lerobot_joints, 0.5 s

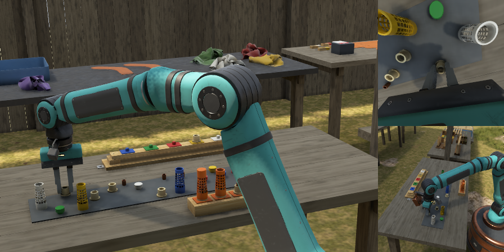R joints -41 20 86 0 74 41, 660 514 29, 0 0 -100, 0 100 0, 21. Camera -786 497 634, 93 -22 -30, -24 -97 -3
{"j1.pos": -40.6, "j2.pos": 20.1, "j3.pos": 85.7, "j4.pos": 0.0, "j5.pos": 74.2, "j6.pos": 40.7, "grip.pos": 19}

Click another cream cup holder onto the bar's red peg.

{"j1.pos": -30.7, "j2.pos": 18.7, "j3.pos": 83.9, "j4.pos": 0.0, "j5.pos": 77.3, "j6.pos": 30.9, "grip.pos": 0}
